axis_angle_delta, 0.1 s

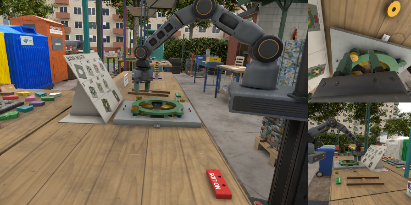R 601 57 91, 0 0 -100, -72 -69 0, 45. Base. Camera 222 1007 302, 30 -92 -26, -95 -32 3

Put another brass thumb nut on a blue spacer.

position: -0.7 -5.6 0.0; rotation: 0.00 0.00 1.00 8.5
base: 0.0 0.0 0.0
